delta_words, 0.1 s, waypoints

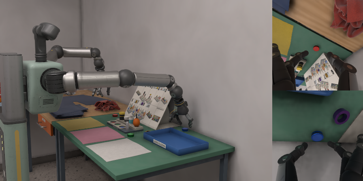R 303 520 1854, 30 90 31, -67 -4 74, 56, tips 0 -38 145, 23 102 129, 0 36 146, -23 103 129. L -227 410 2258, 19 97 -12, 57 -1 82, 51, tips 0 35 145, 23 -102 129, 0 -34 147, -23 -102 129. Base. Camera 566, 0 17 99, 100 0 0

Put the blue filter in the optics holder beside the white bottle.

R near 1 tipaway 0 open 1t500499500i500500500m500500500r500499501 L near 1 tipaway 0 open 1t500501500i500500500m500500500 B500500500
